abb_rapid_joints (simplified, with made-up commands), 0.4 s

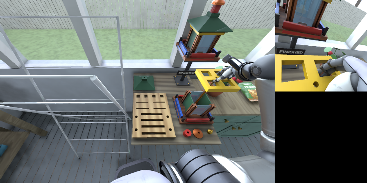R joints 145 114 76 118 -117 -97 63, 360 -477 1108, 33 19 -93, 50 -87 0, 38, tips 13 15 104, 20 66 105, 6 65 106, -8 37 46. Torso joints 772. Base. Head -15 51. Camera 123 -23 1440, 61 -17 -78, -27 -96 0
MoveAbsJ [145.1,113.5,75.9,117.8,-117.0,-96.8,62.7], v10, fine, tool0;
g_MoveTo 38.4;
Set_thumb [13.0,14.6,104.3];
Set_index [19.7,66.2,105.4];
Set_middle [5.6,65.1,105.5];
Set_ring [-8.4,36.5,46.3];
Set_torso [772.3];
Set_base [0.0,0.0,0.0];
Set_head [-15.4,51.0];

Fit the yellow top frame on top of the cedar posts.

MoveAbsJ [144.9,115.0,75.5,118.5,-117.0,-95.5,62.4], v20, fine, tool0;
g_MoveTo 23.2;
Set_thumb [14.9,37.1,99.2];
Set_index [19.4,55.5,104.0];
Set_middle [4.6,52.5,101.9];
Set_ring [-8.3,36.1,46.7];
Set_base [-0.1,-0.1,0.0];
